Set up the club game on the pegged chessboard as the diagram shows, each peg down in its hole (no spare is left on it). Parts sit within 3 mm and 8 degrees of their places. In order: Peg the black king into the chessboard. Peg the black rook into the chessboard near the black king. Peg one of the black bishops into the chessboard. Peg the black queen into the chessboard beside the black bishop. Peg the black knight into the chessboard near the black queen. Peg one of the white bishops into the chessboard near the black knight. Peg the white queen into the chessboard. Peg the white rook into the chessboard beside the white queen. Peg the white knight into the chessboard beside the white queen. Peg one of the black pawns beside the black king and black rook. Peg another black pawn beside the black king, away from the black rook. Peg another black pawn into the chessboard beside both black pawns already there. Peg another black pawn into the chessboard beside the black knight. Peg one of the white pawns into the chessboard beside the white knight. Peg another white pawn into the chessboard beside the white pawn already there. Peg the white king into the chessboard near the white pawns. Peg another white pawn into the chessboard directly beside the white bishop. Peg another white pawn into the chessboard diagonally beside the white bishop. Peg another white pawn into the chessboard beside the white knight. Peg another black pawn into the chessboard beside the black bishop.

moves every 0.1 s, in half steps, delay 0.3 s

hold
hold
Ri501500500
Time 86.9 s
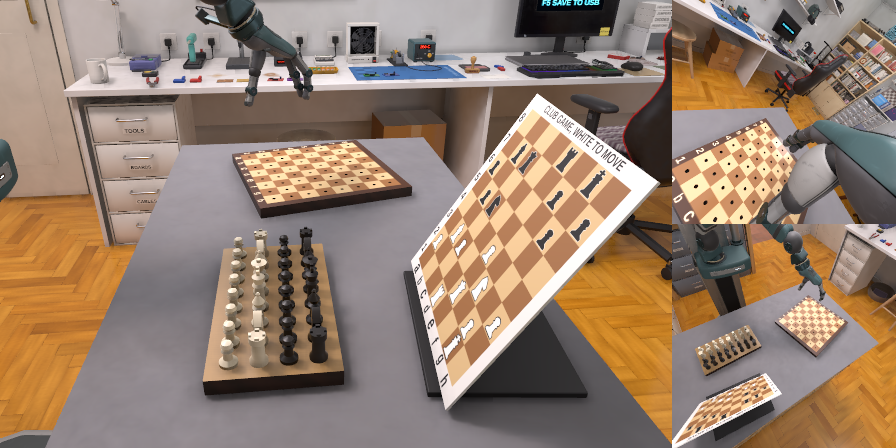C528 R472563504500600500584500555096t515488623i523606624m506606625e383473442

Ri502500500m501500500
Rm502500500
Rm502500500
hold
Ri501500500
hold
hold
B504500500
B511500500
B516500500
B512500500
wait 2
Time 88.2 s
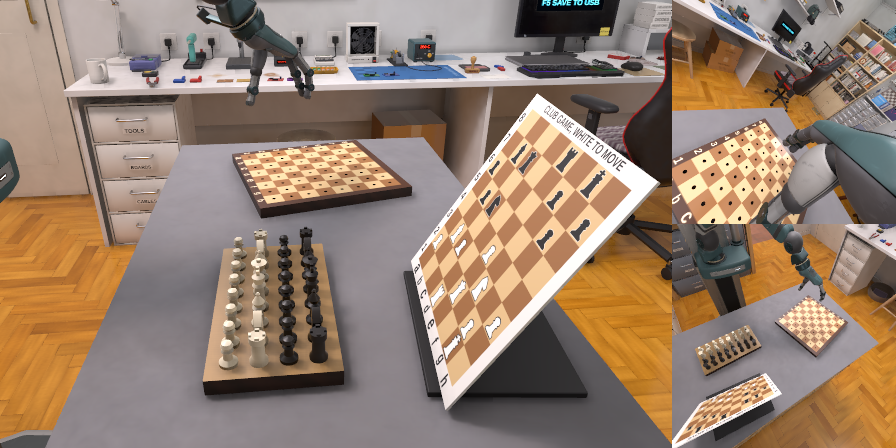C528 R473562504500600500584500555096t515488623i524605624m506606625e385473442

hold
hold
hold
hold
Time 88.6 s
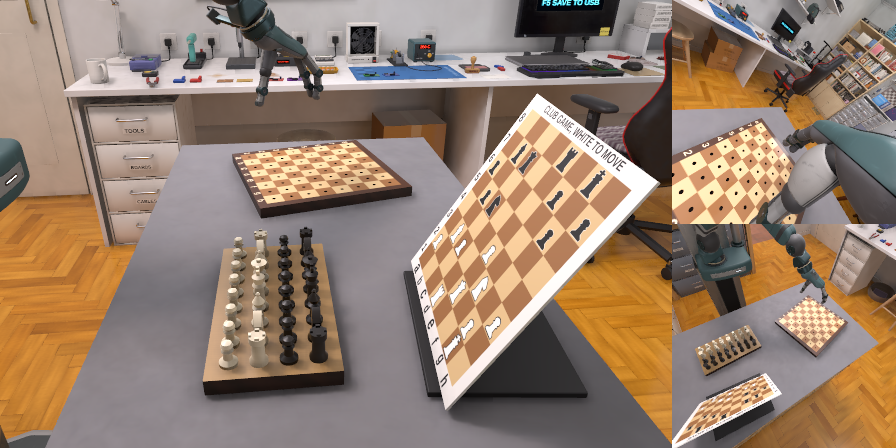C528 R477562504500600500584500555096t515488623i524605624m506606625e388473442

R502500482500504500500t500508501i500489501m500492500
R505500459500508500500t500511501i500485501m500488500
R508498433500512500500t500514501i500487500m500488500
R513500412500516500500t500512500i500489500m500488500
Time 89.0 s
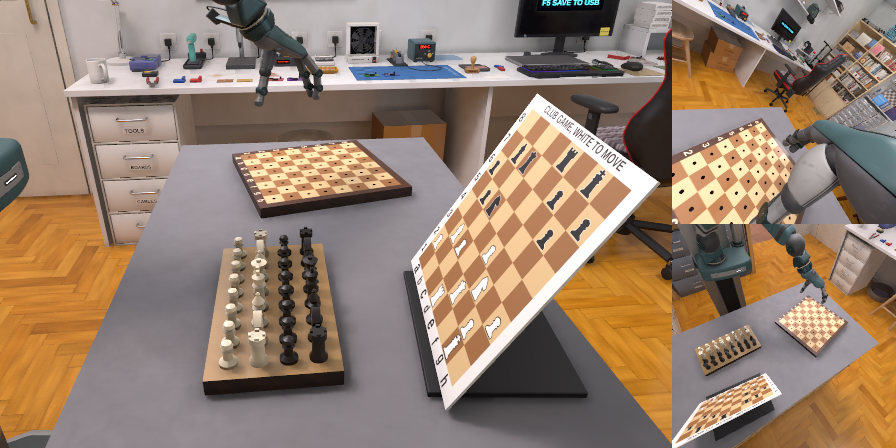C528 R477563504500600500584500555096t515488623i524605624m506606625e388473442

R515502398500518500500t500512500i500488500m500488500
R514502389500520500500t500512500i500488500m500488500
R514502386500520500500t500512500i500488500m500488500
R516502385498522501500t500510500i500488500m500488500
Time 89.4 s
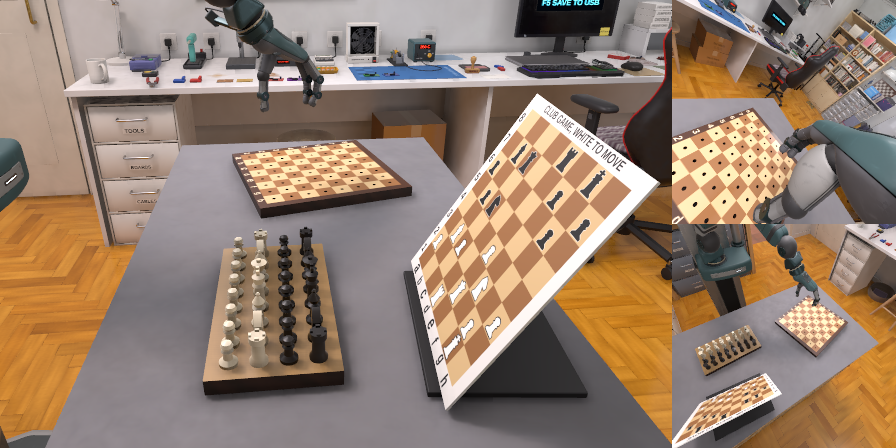C528 R478563494500600500587500549075t515501625i524590625m506594625e386470437

R517506384498522501500t500510500i500488500m500488500
R517506384500522500500t500509500i500494500m500488500
R516506385500522500500t500510500i500495500m500495500
R516506385498522501500t500504500m500495500
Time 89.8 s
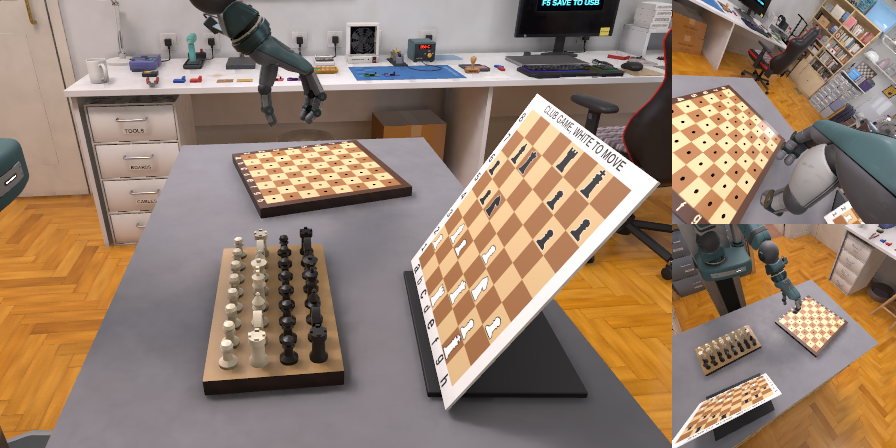C528 R481563469500600500594500534042t515517625i524572626m506576625e383467429

R517508384498522501500t500504500
R515510383500522500500t500503499i500497499m500497499
R515512383499522498500t501511497i499494498m500495498
R515514383499522498500t500501500i499500500m500499500
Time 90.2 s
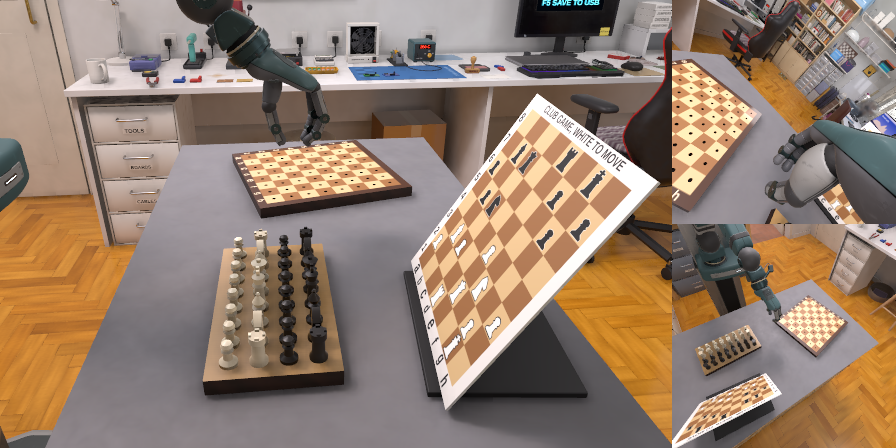C528 R484564445500600500598500517023t515527625i524564626m506566626e383466423

R515516383500522500500i500502501m500501501
R516518385500522500500
R514522386500522500500
R514524389500520500500
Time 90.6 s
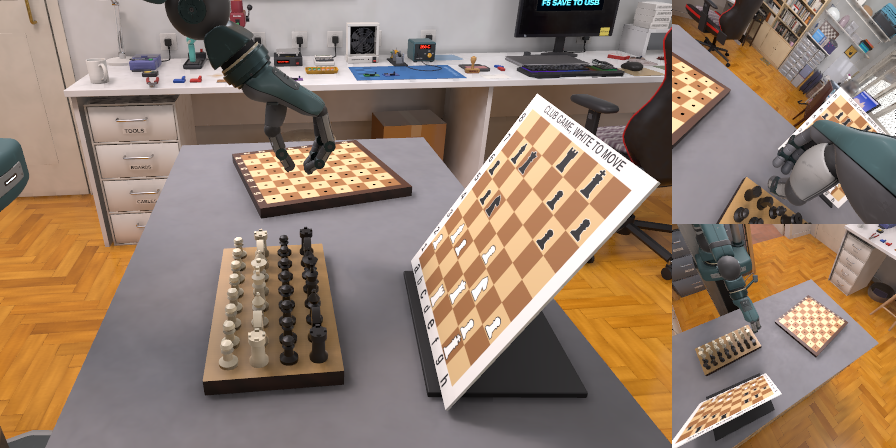C528 R487567422500600500600500501011t516534623i523560624m506561624e385467417

R511528403500518500500
R507532424500514500500
R503532453
R502528476499502498500
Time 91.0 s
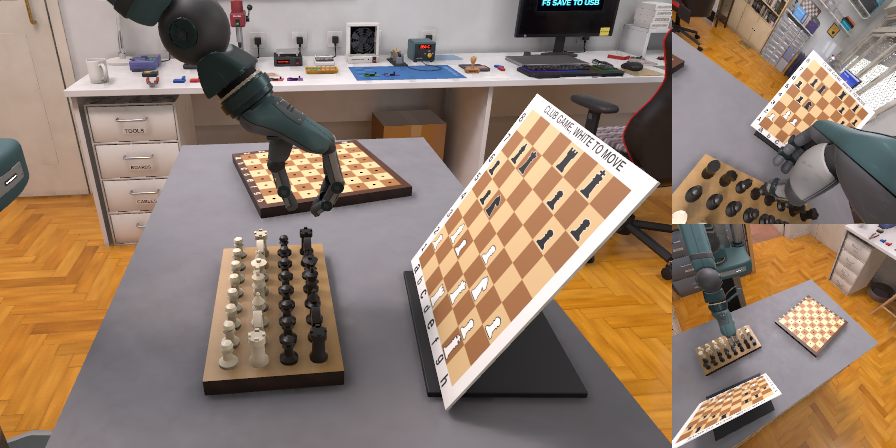C528 R491571399500600500599500485018t515530624i524563626m506563625e389469410

R500518490
hold
R499500498500500500500
hold
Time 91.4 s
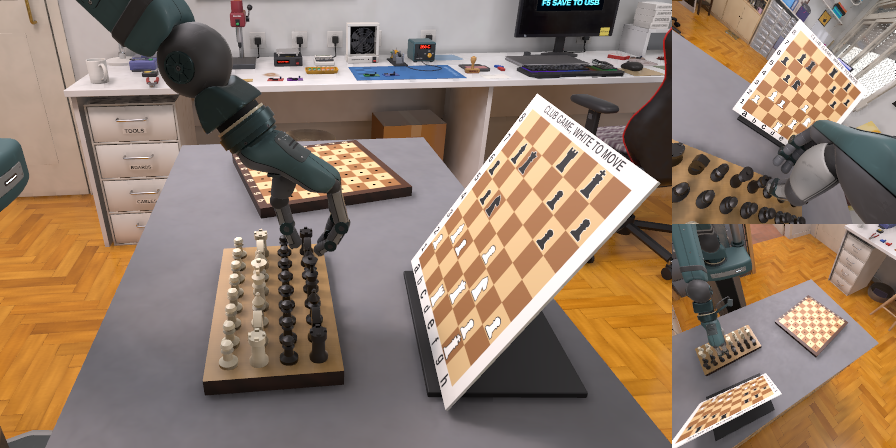C528 R492578388500600500598500478018t515530624i524563626m506563625e394473406

R500502500
R502514499
R503528498
R502536499
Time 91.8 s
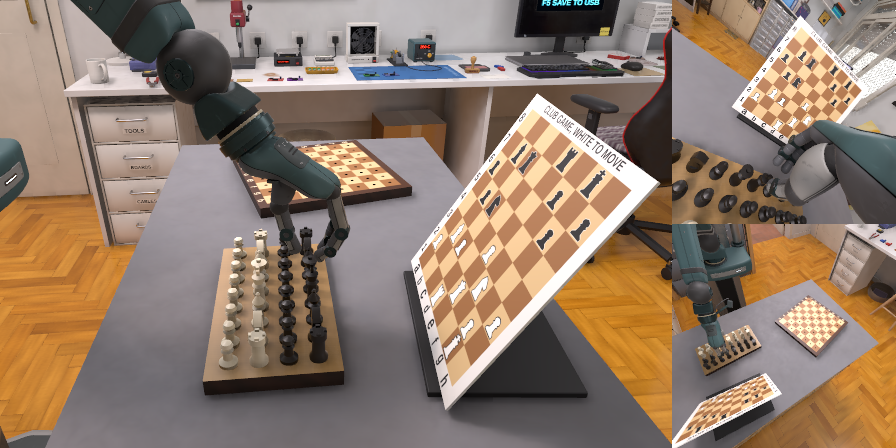C528 R492579387500600500598500478018t515530624i524563626m506563625e394473406

R499534498
R499528498
R500520500
R500512500
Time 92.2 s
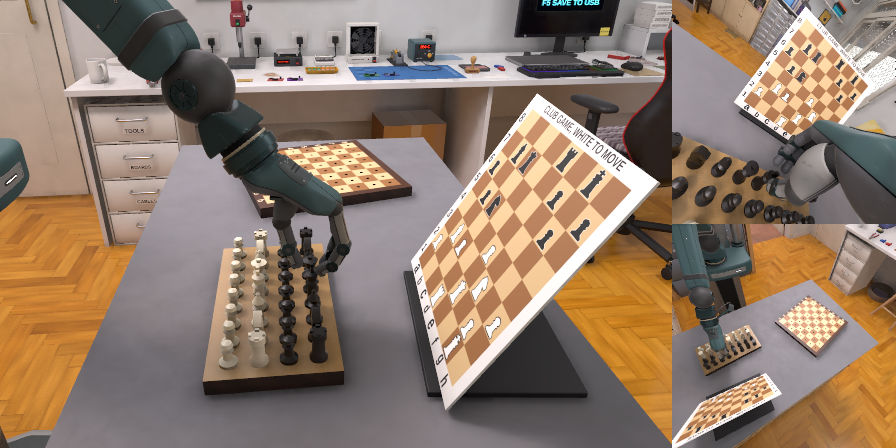C528 R492585387500600500597500478018t515530624i524563626m506563625e397475405

hold
hold
Rt500505500i500495500m500495500
hold
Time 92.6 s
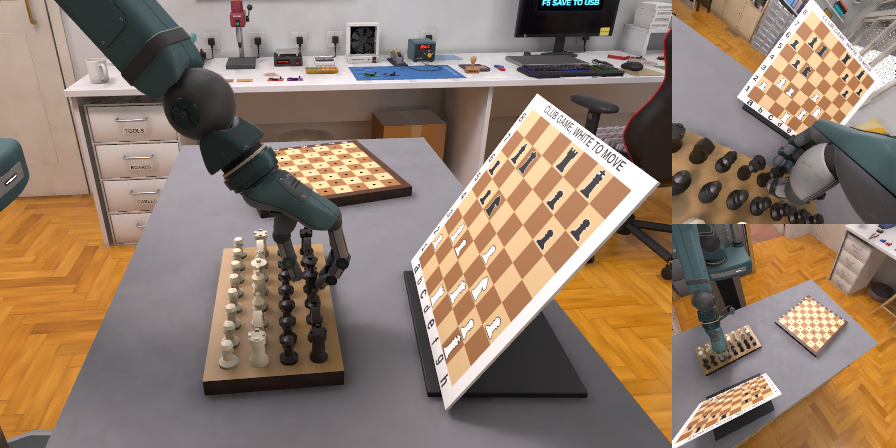C528 R492589387500600500597500478018t515530624i524563626m506563625e399477405

Rt500505500i500494500m500494500
Rt500505500i500494500m500494500
Rt500500499i500499500m500494500
Rt500499499m500497499
Rt500506498i499496498
